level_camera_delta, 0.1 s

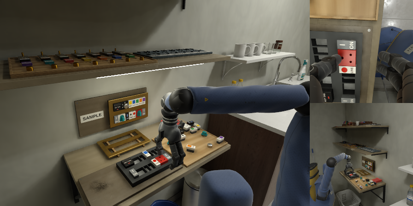R 67 525 660, -1 100 1, 58 1 -81, 80, tips 0 -56 178, 15 47 178, -15 47 178. Base. Camera 602, 1 38 93, 100 -2 0

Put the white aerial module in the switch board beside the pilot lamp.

R508499521499516499494t500506499i500501500m500501500 B500500500
